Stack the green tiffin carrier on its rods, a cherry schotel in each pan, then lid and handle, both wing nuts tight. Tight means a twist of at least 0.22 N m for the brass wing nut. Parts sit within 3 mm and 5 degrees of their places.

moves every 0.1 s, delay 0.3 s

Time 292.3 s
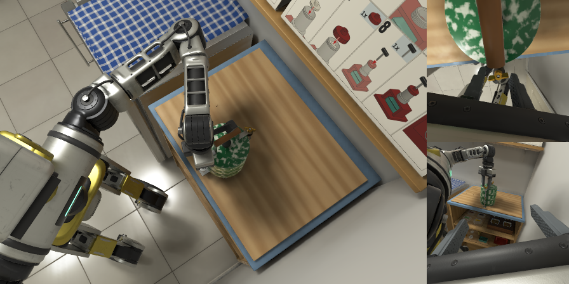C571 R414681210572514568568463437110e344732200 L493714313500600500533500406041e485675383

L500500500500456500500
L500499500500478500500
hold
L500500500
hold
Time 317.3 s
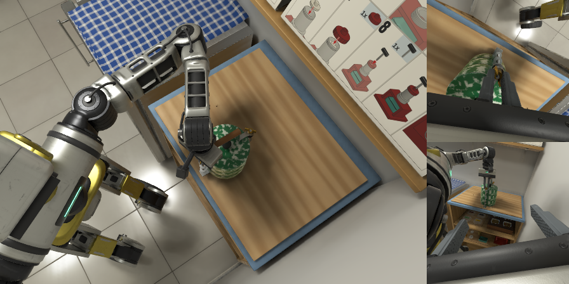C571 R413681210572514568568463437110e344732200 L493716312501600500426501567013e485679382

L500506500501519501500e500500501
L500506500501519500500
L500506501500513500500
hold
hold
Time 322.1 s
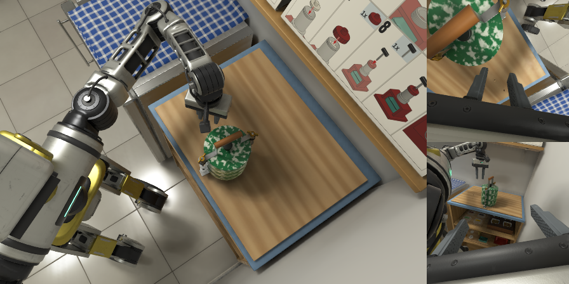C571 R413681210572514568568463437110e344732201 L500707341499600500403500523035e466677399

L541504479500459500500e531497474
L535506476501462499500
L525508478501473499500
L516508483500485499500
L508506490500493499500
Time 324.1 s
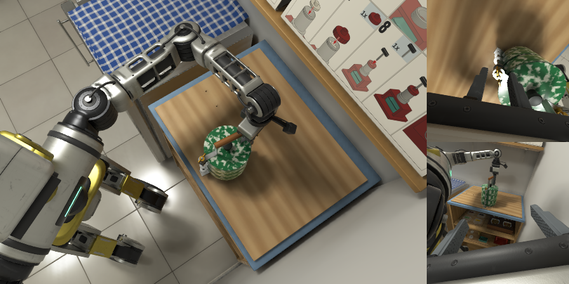C571 R414681210572514568568463437110e344732200 L530716331500600500434500424031e484679384

hold
hold
L500501501
L500502501
L500504501
L500505501
L500506501
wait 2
L500506501500512501500
L500506501500523501500
L500506501501528500500
L501506501501528500500
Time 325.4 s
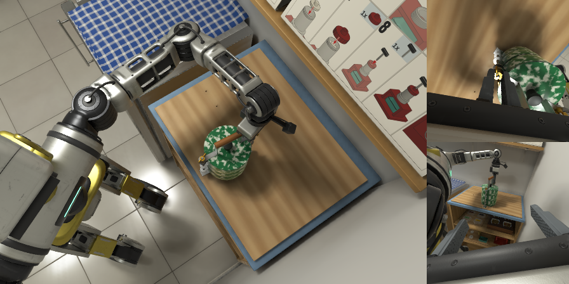C571 R413681210572514568568463437110e344732201 L530716331501600500434500425013e484679384

L501506501500525501500
L501506501500521501500
L500506501501515500500
L500506501501510500500
L501506501500508501500
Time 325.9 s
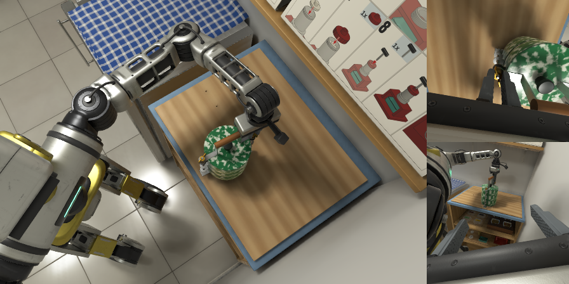C571 R413681210572514568568463437110e344732201 L530716331500600500409500460013e484679384

L501506501500507501500
L501506501501507500500
L501506501501508500500
L501506501501512500500
L501506501500515500500
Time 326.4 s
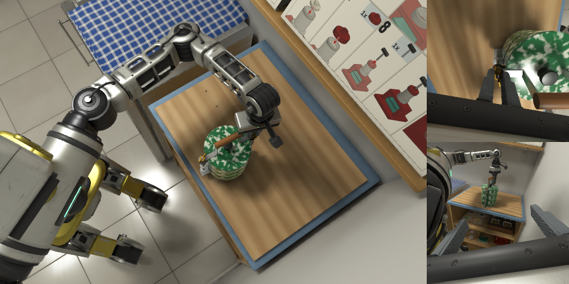C571 R413681210572514568568463437110e344732200 L530716331500600499403500477013e484679384

L501506501500511501500
hold
L501506501501502500500
hold
hold
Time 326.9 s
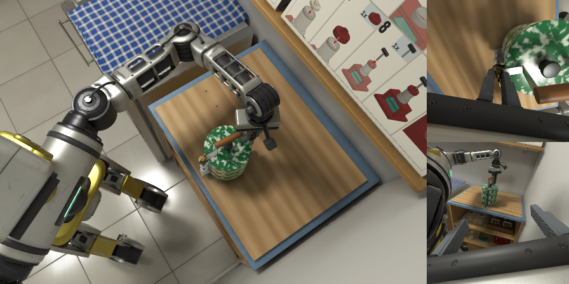C571 R413681210572514568568463437110e344732200 L530716331500600499400500495013e484680384

L501506501500508500500
L501506501500516500500
L501506501501519500500
L501506501501518500500
L501506501501512501500
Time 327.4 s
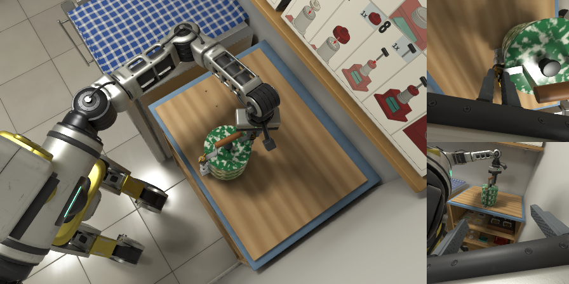C571 R413681210572514568568463437110e344732200 L530716331500600500400500499013e484680384

hold
hold
L501506501500509500500
L501506501500516500500
L501506501500519500500
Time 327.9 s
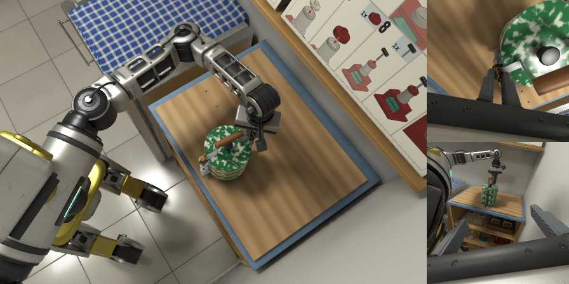C571 R413681210572514568568463437110e344732200 L530716331500600500402500521013e484680384

L501506501501518500500
L500506501501512500500
hold
hold
L500506500500507501500
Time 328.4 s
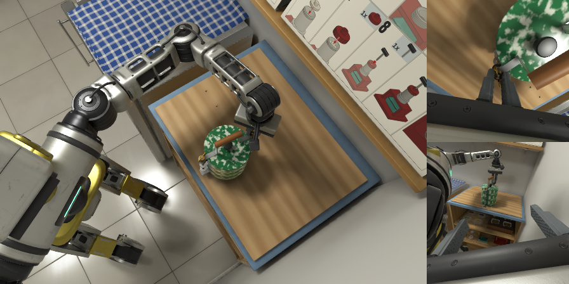C571 R413681210572514568568463437110e344732200 L530716331500600500410501543013e484680384

L500506500500512501500
L500506500500514501500
L500506501501513500500
L500506501501509500500
L501501500500497500500
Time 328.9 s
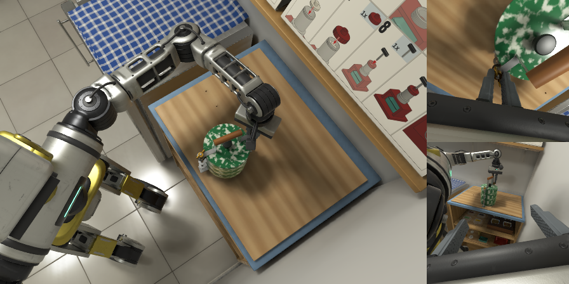C571 R413681210572514568568463437110e344732200 L530716331500600500414501551013e484680384

hold
hold
hold
hold
L500501500500501500527
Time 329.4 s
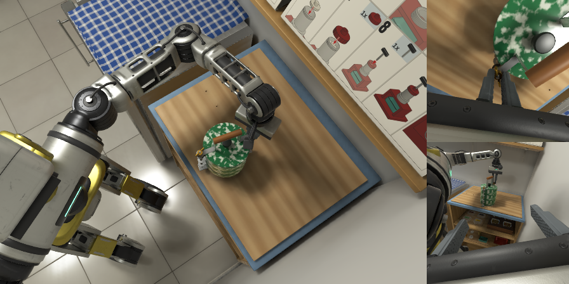C571 R413681210572514568568463437110e344732200 L530716331500600500417500556013e484680384

hold
L500500500
hold
L500498500500499500500
L500493500500496500500
L500488500500494500500
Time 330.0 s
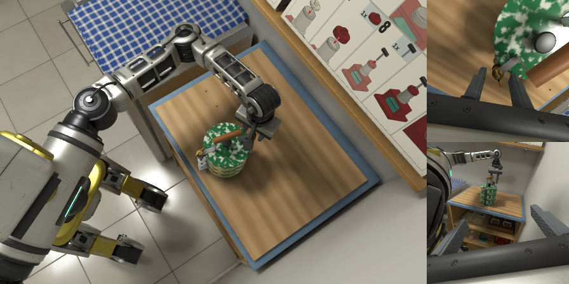C571 R414681210572514568568463437110e344732200 L530716331500600500418500557040e484680384

L500485500500493500500
L500485500499493500500
L500483499498495500500
L499477498496495501500
L498467495492493501500
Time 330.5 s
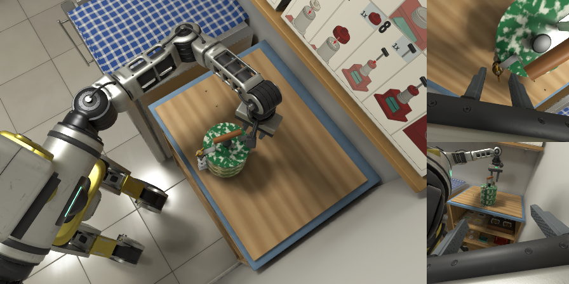C571 R414681210572514568568463437110e344732200 L530712331500600500414500550040e485679383

L496459493488490501500
L491455488484486502500
L486455483482484502500
L481459477480482502500
L475465471479481502500
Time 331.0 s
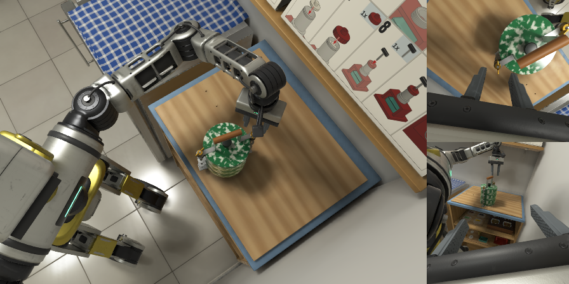C571 R414681210572514568568463437110e344732200 L529697329500599488408504538040e485675382

L470475466478481502500
L467485463478481502500
L466494462479482503500e479502519
L466500463481484503500
L468504465483487502500
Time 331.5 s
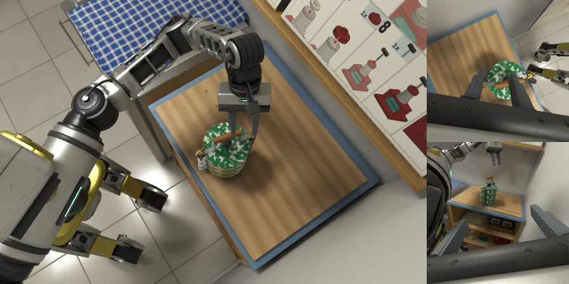C571 R414681210572514568568463437110e344732200 L518677316507588454400509503040e481674387

L471506470486489501500
L478506478491492501500
L486505486495496501500
L494503493497499500500
hold
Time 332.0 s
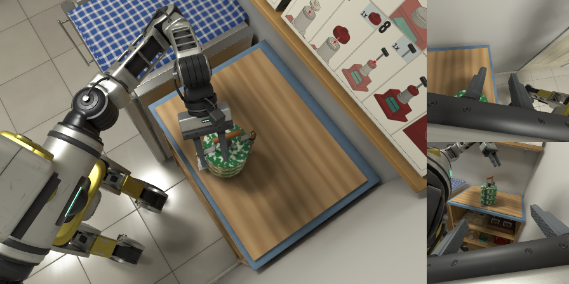C571 R414681210572514568568463437110e344732200 L501676297520570432404502473040e472675394

L500500500500500500500
hold
hold
hold
hold
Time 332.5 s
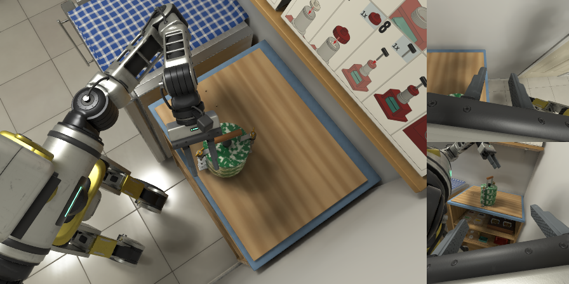C571 R414681211572514568568463437110e344732200 L497678294523567429405500469040e472675395

hold
hold
hold
hold
hold
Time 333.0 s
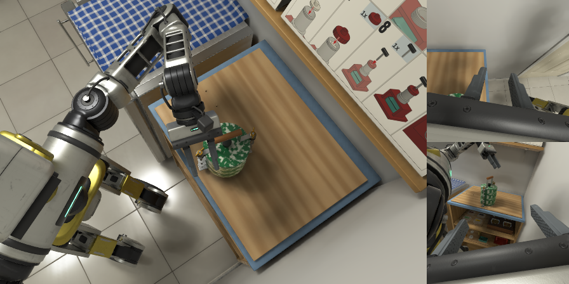C571 R414681210572514568568463437110e344732200 L497678294523567429405500469040e472675395

hold
hold
hold
hold
hold
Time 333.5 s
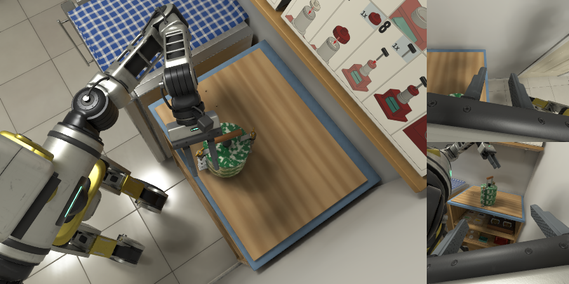C571 R414681210572514568568463437110e344732200 L497678294523567429405500469040e472675395

done
